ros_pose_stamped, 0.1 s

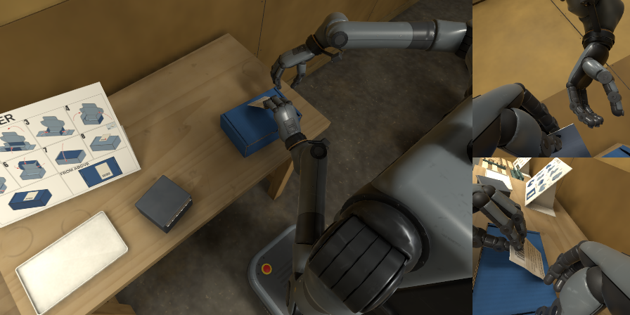R 534 -178 942, -12 15 -98, 61 79 5, 31, tips 17 23 124, 26 70 125, 6 71 125, -15 71 121. L 490 -89 947, 84 -24 -48, -49 1 -87, 0, tips 17 -41 123, 24 -52 124, 6 -55 125, -14 -58 121. Base. Camera 130 406 1694, 34 -33 -88, -62 -78 5
right_pose: {position: {x: 0.5342, y: -0.1782, z: 0.9424}, orientation: {x: -0.317, y: -0.943, z: -0.053, w: 0.083}}
right_gripper: {position: 0.0310}
right_thumb: {thumb_x: 0.0169, thumb_y: 0.0228, thumb_z: 0.1240}
right_index: {index_x: 0.0256, index_y: 0.0701, index_z: 0.1246}
right_middle: {middle_x: 0.0056, middle_y: 0.0706, middle_z: 0.1246}
right_ring: {ring_x: -0.0147, ring_y: 0.0711, ring_z: 0.1211}
left_pose: {position: {x: 0.4904, y: -0.0887, z: 0.9468}, orientation: {x: -0.559, y: 0.654, z: -0.426, w: 0.282}}
left_gripper: {position: 0.0000}
left_thumb: {thumb_x: 0.0168, thumb_y: -0.0406, thumb_z: 0.1231}
left_index: {index_x: 0.0240, index_y: -0.0524, index_z: 0.1244}
left_middle: {middle_x: 0.0056, middle_y: -0.0546, middle_z: 0.1247}
left_ring: {ring_x: -0.0136, ring_y: -0.0582, ring_z: 0.1205}
base: {forward: 0.0000, left: 0.0000, turn_left: 0.000}

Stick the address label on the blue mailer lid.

right_pose: {position: {x: 0.5356, y: -0.1490, z: 0.9351}, orientation: {x: -0.275, y: -0.959, z: -0.003, w: 0.072}}
right_gripper: {position: 0.0312}
right_thumb: {thumb_x: 0.0170, thumb_y: 0.0229, thumb_z: 0.1240}
right_index: {index_x: 0.0257, index_y: 0.0702, index_z: 0.1249}
right_middle: {middle_x: 0.0056, middle_y: 0.0697, middle_z: 0.1242}
right_ring: {ring_x: -0.0151, ring_y: 0.0714, ring_z: 0.1211}
left_pose: {position: {x: 0.4835, y: -0.0875, z: 0.9266}, orientation: {x: -0.559, y: 0.654, z: -0.425, w: 0.282}}
left_gripper: {position: 0.0006}
left_thumb: {thumb_x: 0.0180, thumb_y: -0.0483, thumb_z: 0.1210}
left_index: {index_x: 0.0230, index_y: -0.0459, index_z: 0.1217}
left_middle: {middle_x: 0.0056, middle_y: -0.0509, middle_z: 0.1230}
left_ring: {ring_x: -0.0136, ring_y: -0.0590, ring_z: 0.1212}
